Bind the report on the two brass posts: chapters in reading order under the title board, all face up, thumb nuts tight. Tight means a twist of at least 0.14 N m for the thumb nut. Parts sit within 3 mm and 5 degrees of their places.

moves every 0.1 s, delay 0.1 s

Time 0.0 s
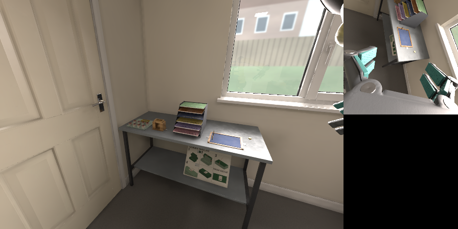C520 R649543363472567568571466562112e553472292 E507520

hold
R500498500
R500495500e500496500
R499491500e500491500
R499487500e500487500
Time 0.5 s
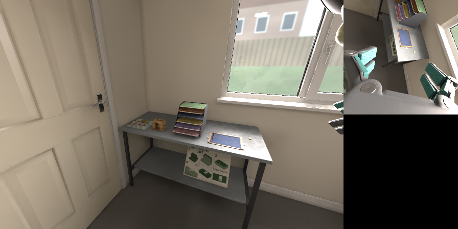C520 R649542363472567568571466562112e553472292 E507520

R499484500e500484500
R500480500e500481500
R500477499e500479499
R499475499e499479499
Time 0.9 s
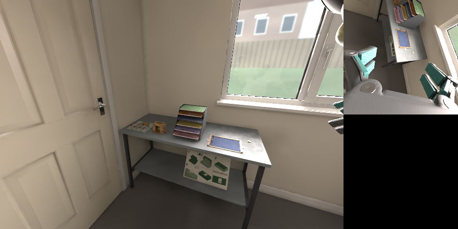C520 R649542363472567568571466562112e553472292 E507520

R499476500e499479499
R500478501e500479500
R500480500e500479500
R500480500e500479500
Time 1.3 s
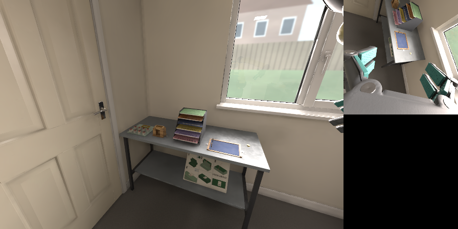C520 R649541363472567568571466562112e553471292 E507520

R499479500e500479500
R499478500e500479500
R499479500e500479500
R500479500e500479500
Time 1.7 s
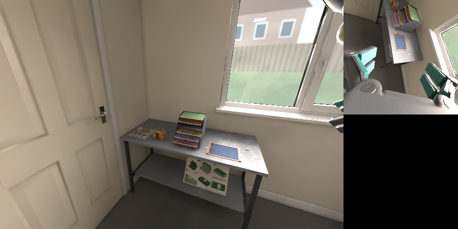C520 R649541363472567568571466562112e553471292 E507520

R500479500e500479500
R500478499e500479500
R499479499e500479500
R499479500e500479500
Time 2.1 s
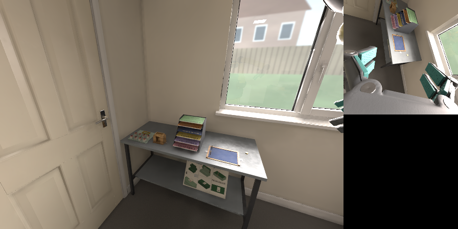C520 R649541363472567568571466562112e553471292 E507520

R499480500e500479500
R500478500e500479500
R500479500e500479500
R499479500e500479500
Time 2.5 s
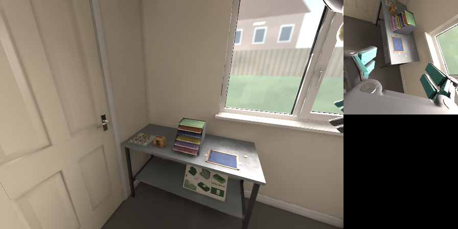C520 R649541363472567568571466562112e553471292 E507520

R499479500e500479500
R500479500e500479500
R500479500e500480500
R500480500e500480500
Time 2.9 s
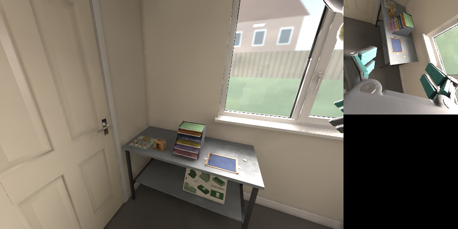C520 R649541363472567568571466562112e553471292 E507520

R499480500e500480500
R499479500e500480500
R499479500e500480500
R500480500e500480500
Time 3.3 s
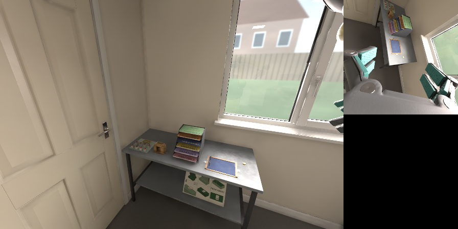C520 R649541363472567568571466562112e553471292 E507520

R500480500e500480500
R499482500e500480501
R499485499e500480502
R499489500e501485502
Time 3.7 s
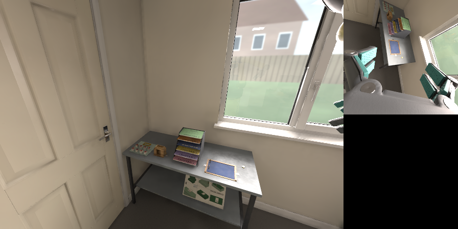C520 R649542363472567568571466562112e553472292 E507520

R500493500e501492500
hold
hold
hold
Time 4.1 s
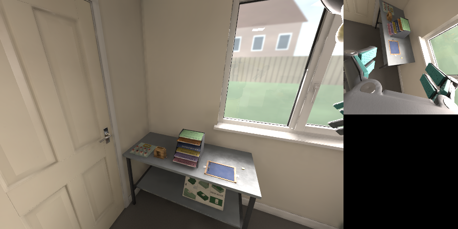C520 R649543363472567568571466562112e553472292 E507520

hold
B503500500
B512500500
B523500500
B534500501
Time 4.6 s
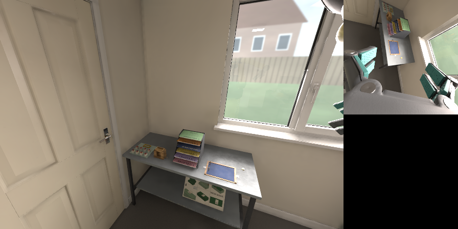C519 R649542363472567569571466562112e553472295 E507520

B544500501
B552500500
B558500501
B562500501
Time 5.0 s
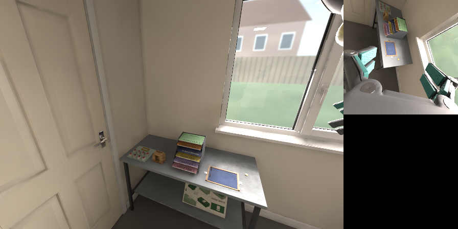C520 R649543363472567569571466562112e553472293 E507520

B563500501
B563500501
B559500501
B553500501
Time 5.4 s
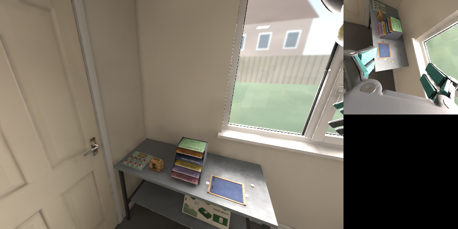C520 R649543363472567568571466562112e553472295 E507520

B546500501
B536500501
B525500500
B513500500
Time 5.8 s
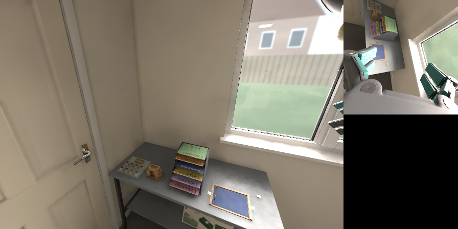C520 R649543363472568568571466562112e553472292 E507520

hold
hold
hold
hold
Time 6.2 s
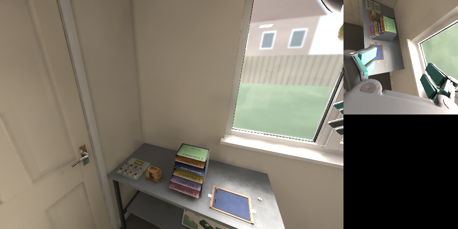C519 R649543363472567568571466562112e553472293 E507520

hold
hold
hold
E492510
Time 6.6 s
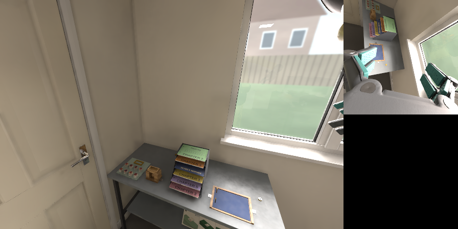C520 R649543363472567568571466562112e553472292 E507520

E472535
E449563
E434582
E437579
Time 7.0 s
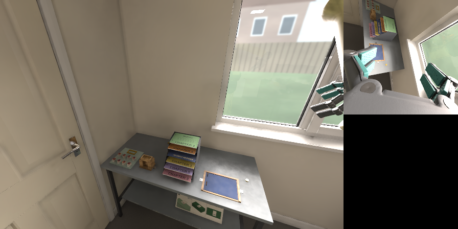C529 R630539382464567564562466571112e544468299 E500529

E456555
hold
hold
hold
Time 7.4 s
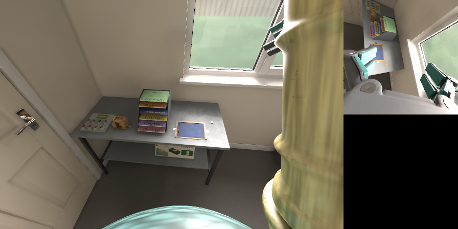C542 R600535406452567556548466581112e531464308 E489543

hold
hold
hold
R492507500501502504460
R483515501502503508460
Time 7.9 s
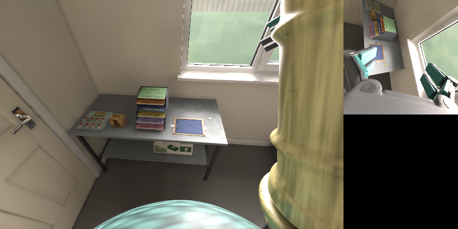C543 R597536406451566557549467581111e530464308 E489543

R474523502502505512460
R467528502502506515460
R464532503503507516460
R464533503502508516460
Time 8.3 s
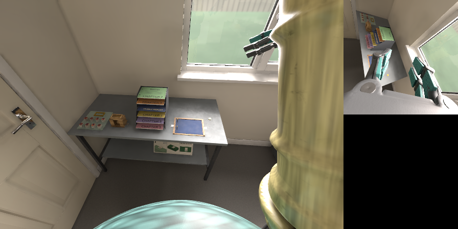C543 R584548408444553564562475575041e529464308 E489543

R463534503501509517474
R462535503500510516500
R463536503499510515500
R463536503498511515500
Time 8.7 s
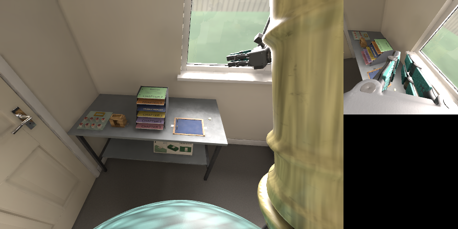C543 R568563409443539572576492564015e526466310 E489543

R463537503497511515500
R463537503496511515500
R465536503495511514500
R466535502494511514500
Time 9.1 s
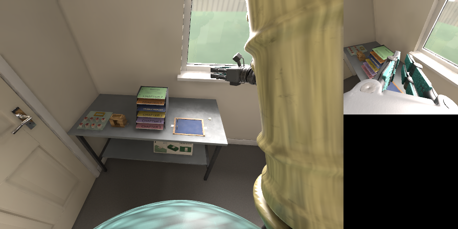C543 R552579411448531580585513550015e521470315 E489543

R467533502494511513500e489510510
R469532502494512513500e508502507
R471531502493511513500e512501507
R473529501492511513500e501505508
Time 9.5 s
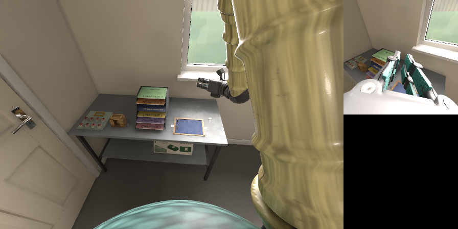C543 R539593412457529585588535533015e522473319 E489543

R474528501491511512500
R474526501491510512500
R476525501492510513500
R479524501492511513500
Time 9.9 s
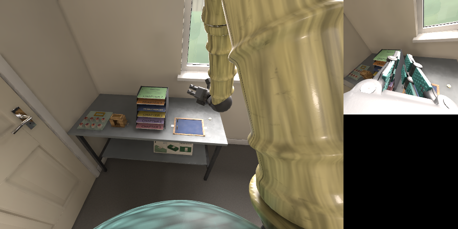C543 R528605413465533588583554513015e519477323 E489543

R480523501491511512500e498506506
R480522500490510512500
R482520500491510512500
R483519501491510512500
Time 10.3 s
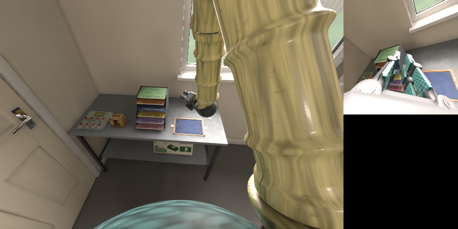C543 R520615413472538588572569492015e518479327 E489543

R484518501491510512500
R484518500491511512500
R485517500490511513500
R486516500490510513500e512502508
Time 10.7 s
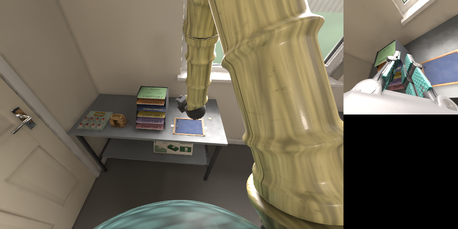C543 R513623414479546586555579471015e519481329 E489543

R488515500491510512500e513502508
R488515500491510512500
R487514500490510512500
R488513500490510512500
